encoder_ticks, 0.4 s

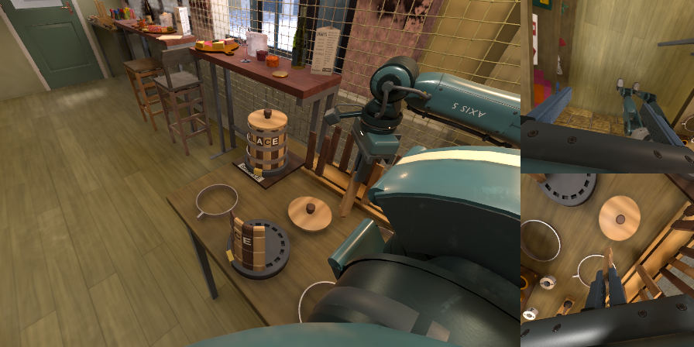R joints 95 117 -88 127 -88 97 -36, 225 -484 1080, 0 -1 -100, 72 -70 0, 7. L joints -6 124 22 95 126 -100 17, 372 411 1296, 0 0 -100, 0 -100 0, 110. Torso joints 487. Base. Head -43 41. Camera 91 -58 1423, 55 -51 -66, -68 -73 0
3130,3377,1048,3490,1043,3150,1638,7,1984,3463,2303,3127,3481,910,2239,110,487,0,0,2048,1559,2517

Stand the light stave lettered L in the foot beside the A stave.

3128,3206,1030,3518,1051,3126,1415,0,1985,3461,2302,3129,3480,911,2240,110,489,0,0,2048,1560,2517
